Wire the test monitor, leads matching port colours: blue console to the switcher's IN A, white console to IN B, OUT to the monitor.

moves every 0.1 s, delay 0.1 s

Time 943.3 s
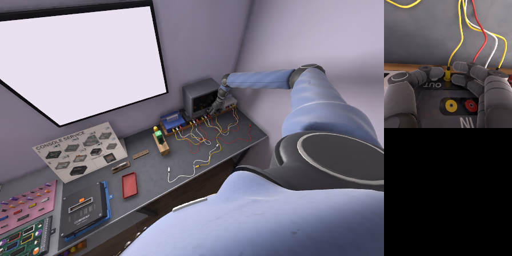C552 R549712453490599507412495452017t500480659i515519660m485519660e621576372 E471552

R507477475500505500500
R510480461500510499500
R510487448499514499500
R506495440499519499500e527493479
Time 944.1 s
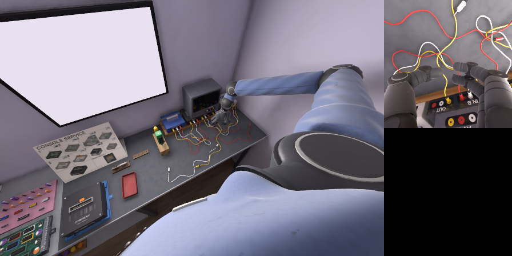C552 R551705413497599510400497498017t500480659i515519660m485519660e640570358 E471552

R489508437499528499500
R490513440499527499500
R491519446499526498500
R492527461499521499500e487516508
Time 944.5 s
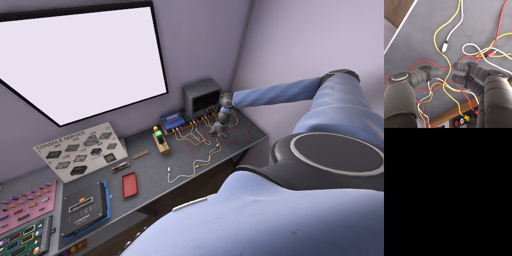C552 R547711387503599510408498539017t500480659i515519660m485519660e640574357 E471552

R495531479499514499500
R498528492500508499500
R500520496500503500500
R500509498500501501500
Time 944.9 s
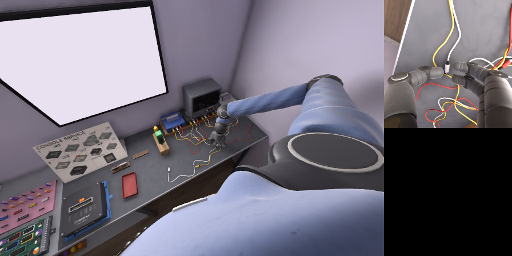C552 R546723379506599509417500556017t500480659i515519660m485519660e635581360 E471552

hold
R500498499500500500500
hold
hold
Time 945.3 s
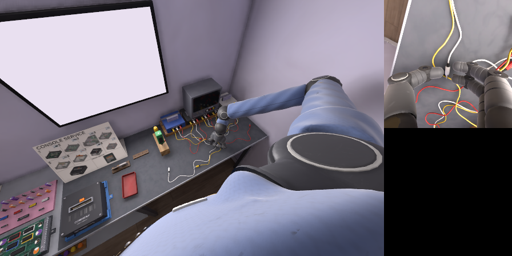C552 R546725379505600508417500556017t500480659i515519660m485519660e634582360 E471552

R500502499500501500500
R500505500500502500500
R500507500500502500500
R500507501501502499500
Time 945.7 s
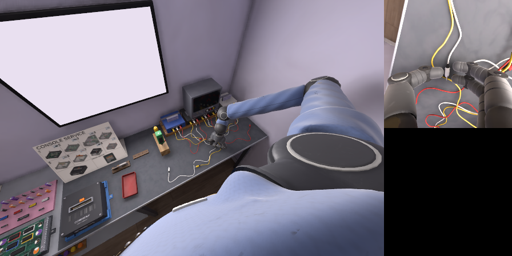C552 R546727379506600508418500558017t500480659i515519660m485519660e634583360 E471552

R500506500501502499500
R500505499
R500504499
R500503499
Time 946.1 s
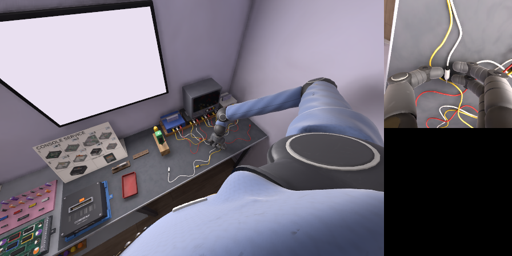C552 R546730380507599508420500559017t500480659i515519660m485519660e633585361 E471552

hold
R500500498
R500500498500500500500
hold
Rt500505500i500497501m500496500
R500498498t500506500i500496501m500495500
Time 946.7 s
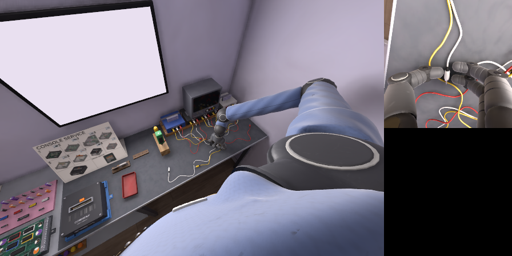C552 R546731380506599508420500559016t500480659i515518659m485519660e633585361 E471552

R500496498500499500500t500506500m500495500
R500496498500498500500t500504500i500496501m500495500
R500497498500498500500t500503500i500495500m500495500
Rt500504500i500495500m500495500
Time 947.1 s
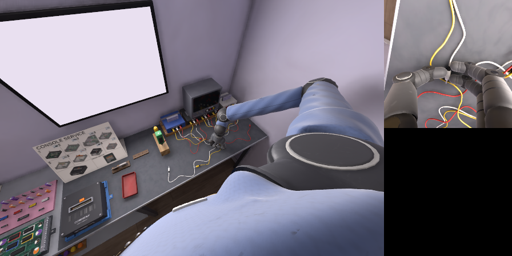C552 R546730379506599508419500558005t500486659i515513660m485513660e633585360 E471552

R499499499500499500500t500499499i500495499m500500499
Rt500500499i500499500m500498499
Rt500507495i500494496m500493496
Rt500506497i500496498m500494498
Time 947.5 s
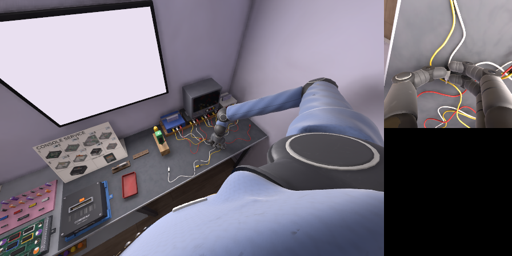C552 R546730380506599508418500557003t500486659i515510660m485512661e633585361 E471552

Ri500497498m500495498
hold
R500496499500499500500t500506497i500496498m500494497
R500490500
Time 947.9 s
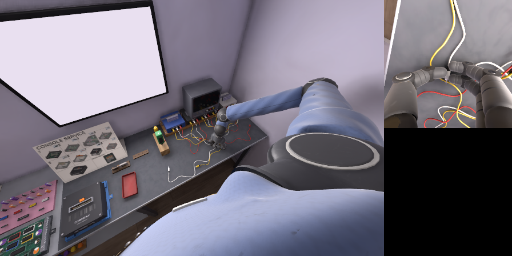C552 R546730380506599508418500557003t500486659i515510660m485512661e633585361 E471552

R500481501501499500500t500507496i500495497
R501471503500497500500
R502463510500493501500t500508496m500492496
R504456521500488502500e516474492
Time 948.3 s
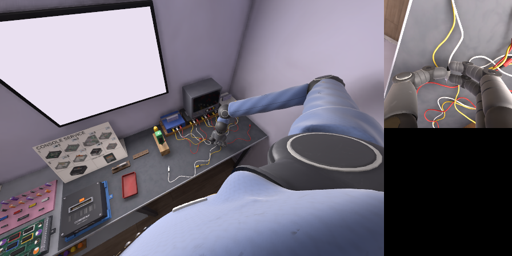C552 R547721381505599509415500553003t500486659i515510660m485512661e636581359 E471552

R508462535500481503500t500509495i500494496e517474490
R511477547499474504500e514482490
R513490554499471504500t500510494i500493496m500491495e510489493
R514495556500470505500e504493497
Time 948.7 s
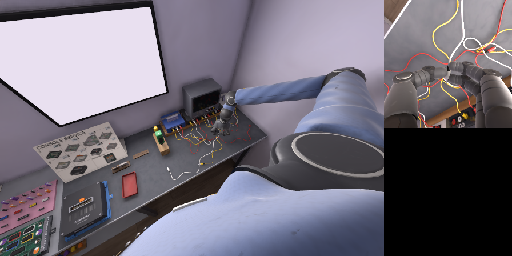C552 R550708399497600509403495524002t500487659i515510660m485513661e642572356 E471552

R513496557500469506500i500492495m500490494e500495501
R514496556500469506500
R513497556501470505500t500511493i500491495m500489494
R511500558501472505500
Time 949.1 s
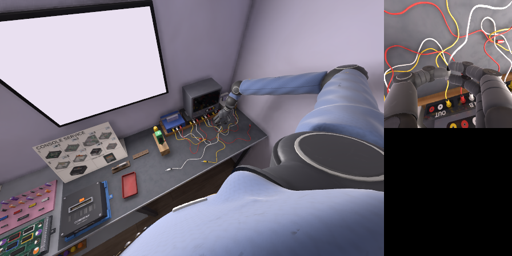C552 R557707423486599504403487478002t500487659i515510660m485513661e642569356 E471552

R507506554501478504500t500512492i500491494m500488493
R502511545501486502500
R499512534501492500500t500513492i500490494m500487493e470511522
R498510523501496500500e476508517
